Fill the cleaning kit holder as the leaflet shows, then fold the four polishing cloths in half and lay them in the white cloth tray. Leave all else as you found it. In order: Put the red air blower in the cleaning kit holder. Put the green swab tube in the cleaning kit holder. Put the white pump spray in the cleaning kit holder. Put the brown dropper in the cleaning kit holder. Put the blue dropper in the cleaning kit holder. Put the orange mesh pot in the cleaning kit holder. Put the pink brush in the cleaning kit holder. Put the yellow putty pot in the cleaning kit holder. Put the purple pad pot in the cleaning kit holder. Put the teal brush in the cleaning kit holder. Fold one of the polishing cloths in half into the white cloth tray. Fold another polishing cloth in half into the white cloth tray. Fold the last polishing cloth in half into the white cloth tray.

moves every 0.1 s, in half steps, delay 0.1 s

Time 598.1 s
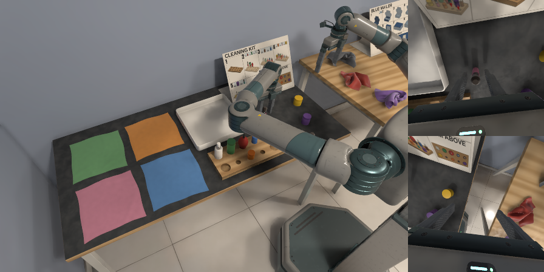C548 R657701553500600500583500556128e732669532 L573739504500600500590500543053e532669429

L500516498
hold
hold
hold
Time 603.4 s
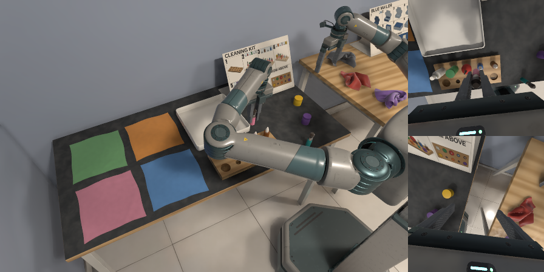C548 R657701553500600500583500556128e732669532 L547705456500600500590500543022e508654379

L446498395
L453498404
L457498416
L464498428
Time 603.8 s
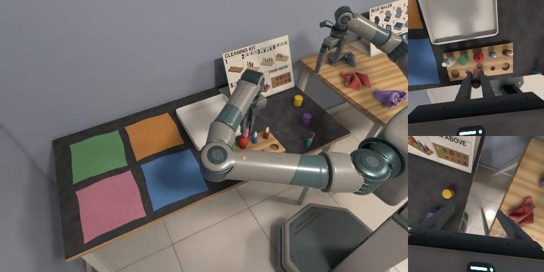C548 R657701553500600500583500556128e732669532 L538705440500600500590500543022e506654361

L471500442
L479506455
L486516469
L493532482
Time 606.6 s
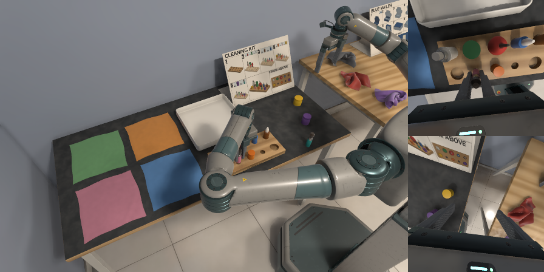C548 R657701553500600500583500556128e731670532 L533735430500600500590500543022e506666349

L502508500
L502510498
L502512498
L502514498
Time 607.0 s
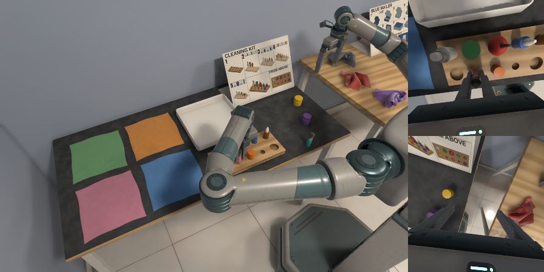C548 R657701553500600500583500556128e731670532 L533736430500600500590500543022e506666349

L502514500
L500514500
L500512500
hold
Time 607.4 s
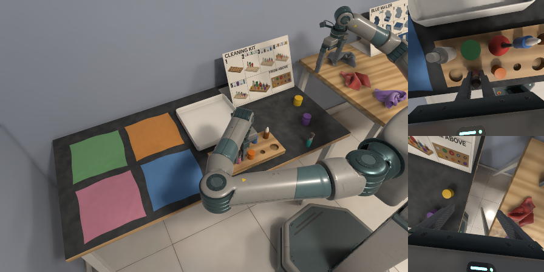C548 R657701553500600500583500556128e731670532 L533739430500600500590500543022e506667349

L502504498
hold
hold
hold
L502498498500500500516
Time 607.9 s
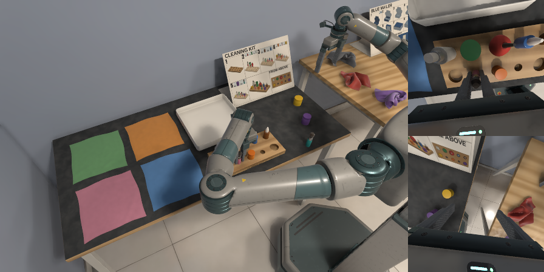C548 R657701553500600500583500556128e731670532 L533740430500600500590500543022e506668349

hold
hold
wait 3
R504498498e504488500 L500488500
R510498497e510480499 L500476500
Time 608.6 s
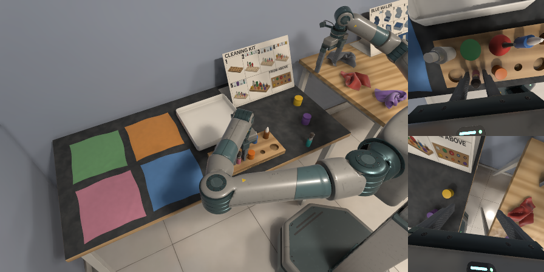C548 R657701553500600500583500556128e731670532 L533740430500600500590500543038e506668349

R520498497e524478497 L502454500
R528498498e532484494 L502434498
R538498498e542480492 L502414500
R546498497e551470489 L502404498
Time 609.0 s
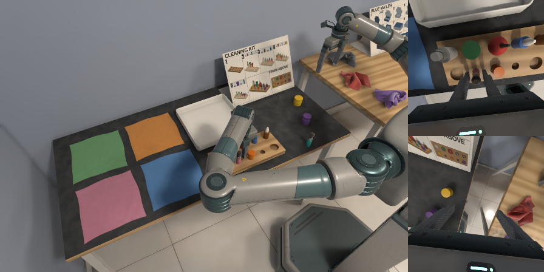C548 R660701552500600500583500556128e736666531 L533732430500600500590500543038e506664349

R554498497e557466487 L502402498
R560498497e563466484 L502408498
R564498498e565468480 L504426502e499478512
R568498496e567468476 L506446506500500500503
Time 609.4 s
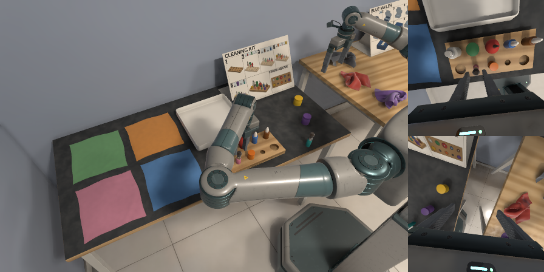C548 R667701552500600500583500556128e743662529 L533719430500600500590500543038e506660349

R568498496 L513470511
R566498496 L517482517500500500504
R560498497 L523492525
R556498499 L530498532
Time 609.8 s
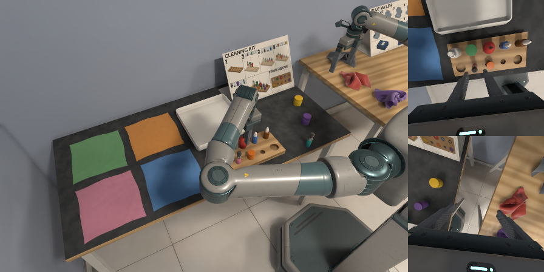C548 R677701552500600500583500556128e754658525 L534713431500600500590500543044e506658352

R550498497 L538500540
R542498498 L545500546500500500504
R532498496 L551498553
R522498497 L555498559
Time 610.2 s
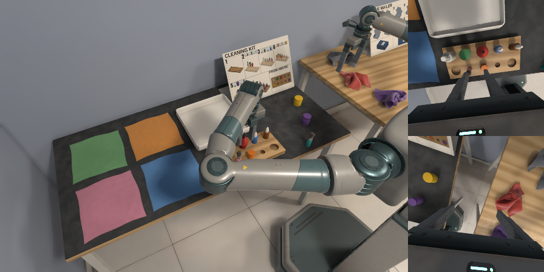C548 R686701552500600500583500556128e762658522 L540712438500600500590500543048e506658363

L562498567e509490598
L566500572500500500504
L570498578
L575498582
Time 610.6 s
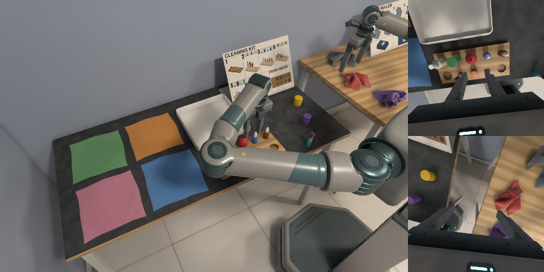C548 R688701552500600500583500556128e763658521 L549712448500600499590500543052e507656375

L579498586
L583498589502500500504
R500498498 L587500593
L589498595e553496625
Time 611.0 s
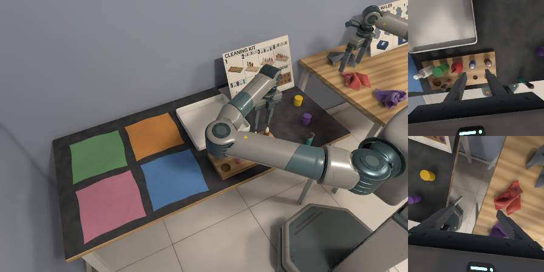C548 R688701552500600500583500556128e763658521 L561712461500600499590501543056e511656393

L590498597e561492625
L590498599502500500504e565492619
L592498599e573494618
L592498601e576494612
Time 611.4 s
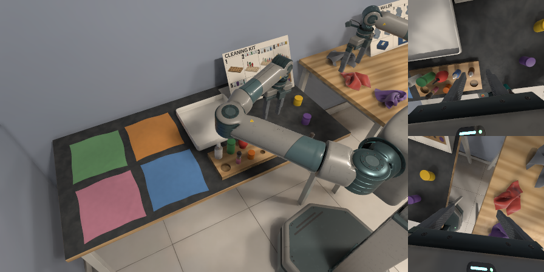C548 R688701552500600500583500556128e763658521 L575713477500600499590501543060e520655413

L592498599
L590498599502500500503
L588498597
L585498595
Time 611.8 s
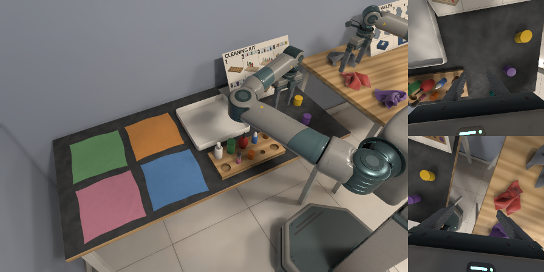C548 R688701552500600500583500556128e763658521 L589712493500600499590501543063e533654430

L583498591
L581498588502500500504
L577498582
L572498578
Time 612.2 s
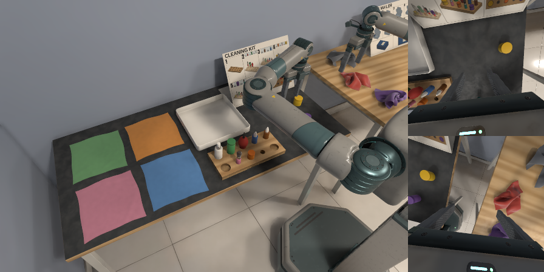C548 R688701552500600500583500556128e763658521 L603712508500600499590501543067e548653444

L566498572
L562498569504500500504
L556498563
L551498557
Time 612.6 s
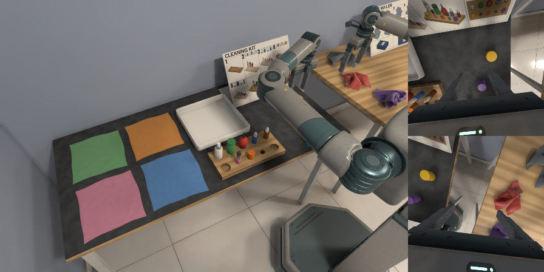C548 R688701552500600500583500556128e763658521 L614712520500600499590501543071e562653453

L545498548502500500500
L540500542
L532504534
L526512527502500500503
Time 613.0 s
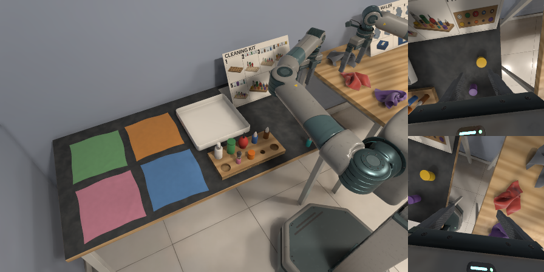C548 R688701552500600500583500556128e763658521 L622713529500600499590500543071e574652459

L519524519
L513538511
L508552506
L502562502
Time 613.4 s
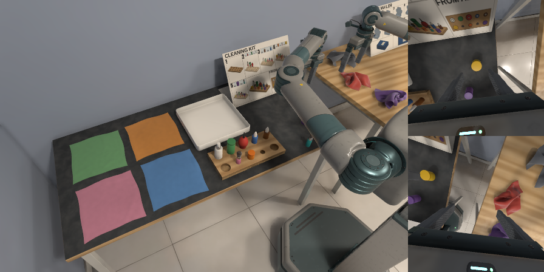C548 R688701552500600500583500556128e763658521 L625717533500600500590500543074e580655461

L500570498
L500576496
L500576496
L498576496
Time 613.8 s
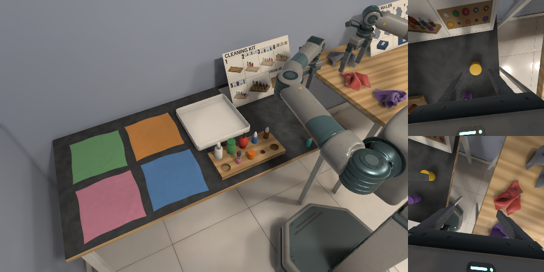C548 R688701552500600500583500556128e763658521 L626728534500600500590500543074e580662461

L500566498
L500558496
L500544498
L500530496
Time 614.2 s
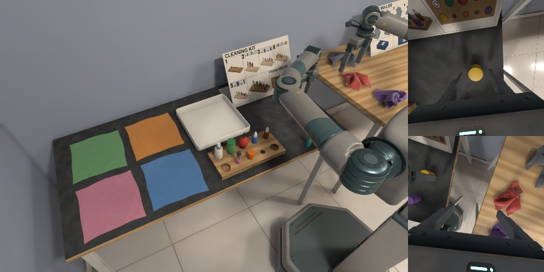C548 R688701552500600500583500556128e763658521 L626738534500600500590500543074e580667461

hold
L500506496
hold
hold
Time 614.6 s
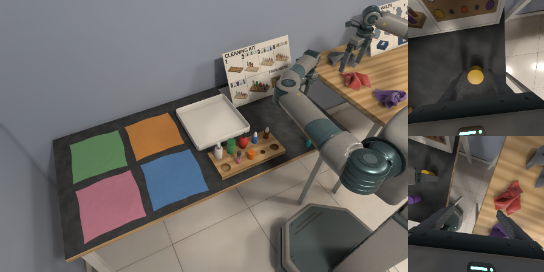C548 R688701552500600500583500556128e763658521 L626742534500600500590500543074e580669461

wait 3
R500496496
R500494494 L498496496
hold
hold
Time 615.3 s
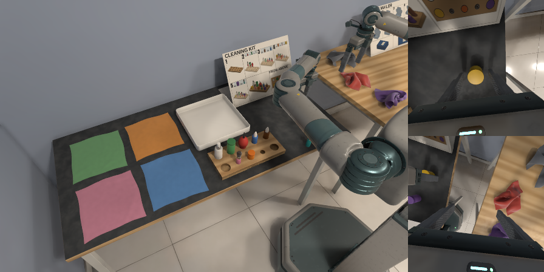C548 R688701552500600500583500556128e763658521 L625742534500600500590500543074e580669461

hold
hold
L500498498500500500496
hold
L500498496500500500496
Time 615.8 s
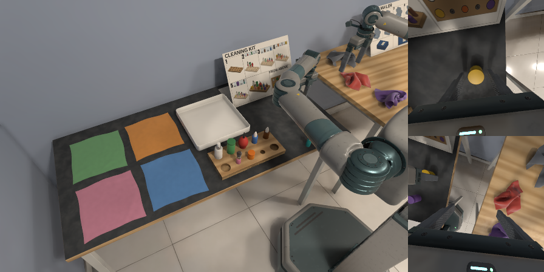C548 R688701552500600500583500556128e763658521 L625742534500600500590500543070e580669461

hold
L500498496500500500496
hold
L500498498500500500496
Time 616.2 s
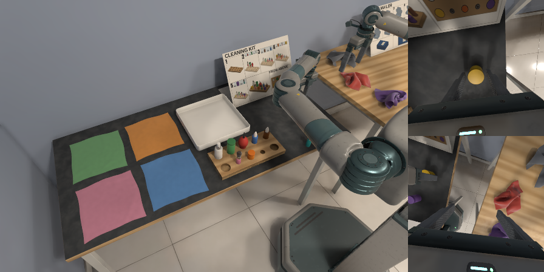C548 R688701552500600500583500556128e763658521 L625742534500600500590500543062e580669461

hold
L500498496500500500496
hold
L500498496500500500496
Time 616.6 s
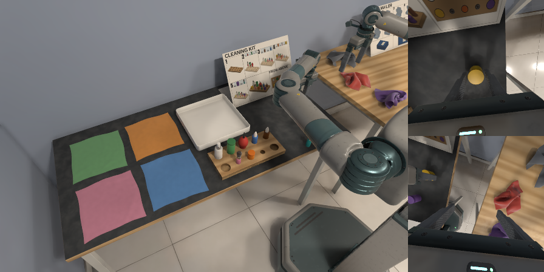C548 R688701552500600500583500556128e763658521 L625742534500600500590500543054e580669461

hold
L498498498500500500496
hold
L500498498500500500496
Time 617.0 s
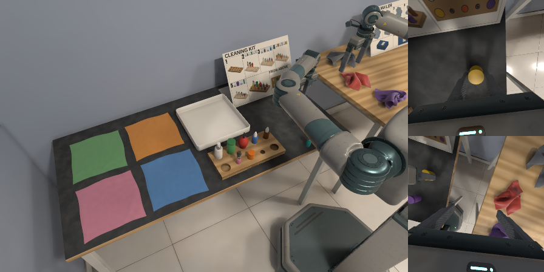C548 R688701552500600500583500556128e763658521 L625742534500600500590500543046e580669461

hold
L500498496502500500496
hold
hold
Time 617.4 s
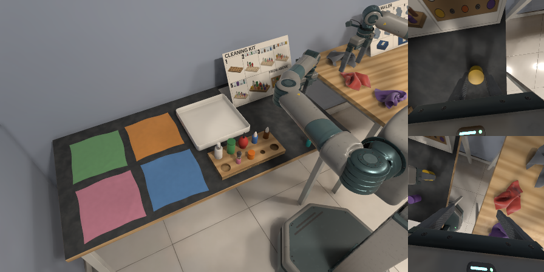C548 R688701552500600500583500556128e763658521 L625742534500600500590500543044e580669461

hold
hold
L500488498
L500476498
L500454498
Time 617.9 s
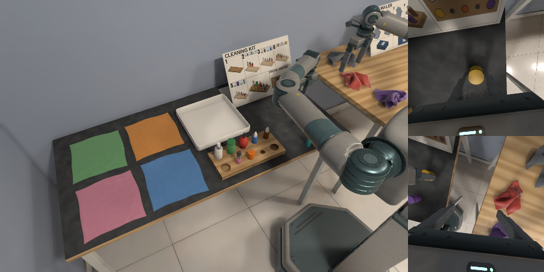C548 R688701552500600500583500556128e763658521 L625742533500600500590500543044e580669461

L500432496
L500410496
L498394496
L498386494
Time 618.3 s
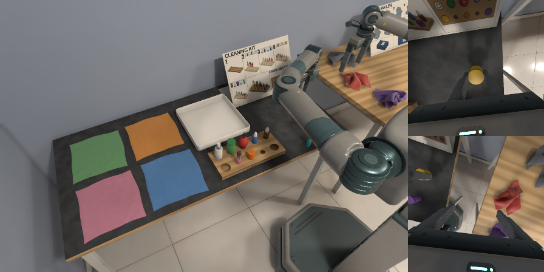C548 R688701552500600500583500556128e763658521 L625732534500600500590500543044e579662461

L496384492
L489392487
L485404481
L476424473
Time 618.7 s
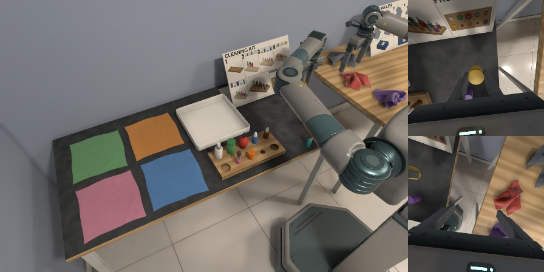C548 R688701552500600500583500556128e763658521 L624714533500600501590500543044e578652460

L472446466
L464466460
L457484452
L451492447
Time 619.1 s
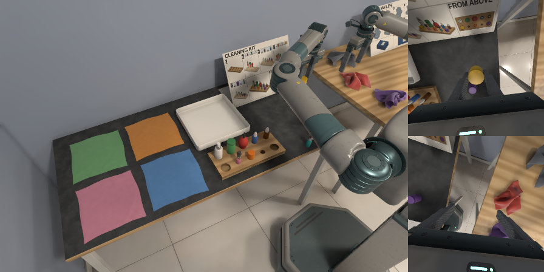C548 R688701552500600500583500556128e763658521 L621706529500600501590500543044e573648458

L445496441
L440498435
L436498429
L430498424
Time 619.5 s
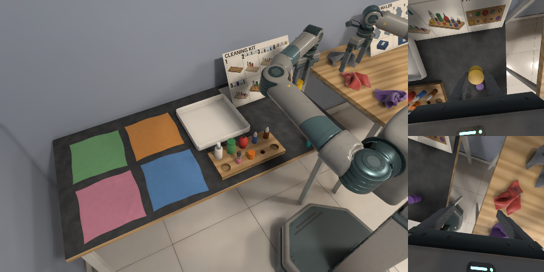C548 R688701552500600500583500556128e763658521 L612705521500600501590500543044e561648452

L425498420
L421498414
L417498412
L415498407
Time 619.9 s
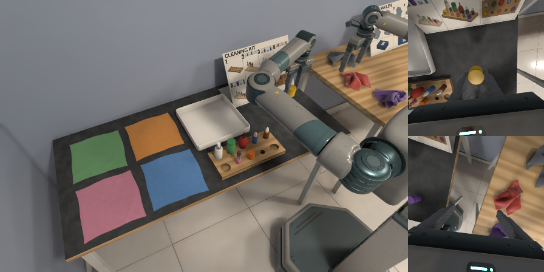C548 R688701552500600500583500556128e763658521 L601706509500600501590500543044e547649443

L411498405
L408498401
L406498399
L406498399
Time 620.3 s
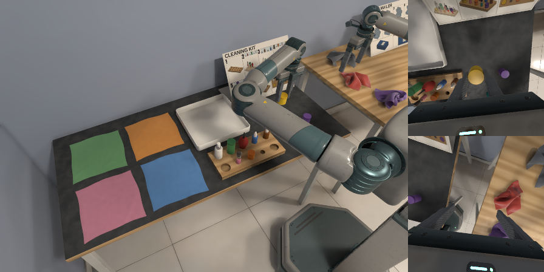C548 R688701552500600500583500556128e763658521 L587706495500600501590500543044e533650430

L404498397
L404498397
L404498397
L404498397498500500500
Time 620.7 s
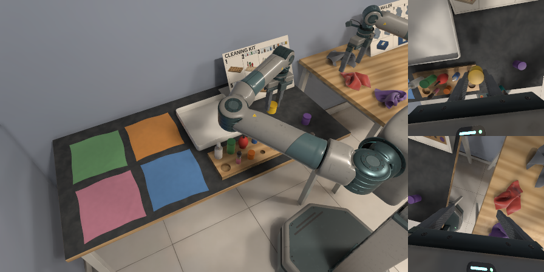C548 R688701552500600500583500556128e763658521 L572706479500600501590500543044e520651412

L404498397
L406498399
L408498401e463506378
L411498405e469504378
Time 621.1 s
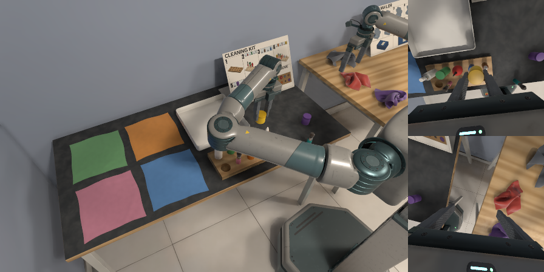C548 R688701551500600500583500556128e763658521 L555705462500600500590500543044e510654388

L413498407
L417498411
L421498414
L425500418
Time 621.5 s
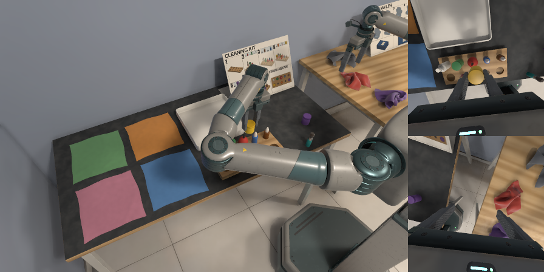C548 R688701551500600500583500556128e763658521 L543705449500600500590500543044e507654373

L430500422
L434498428
L438498433
L445498441
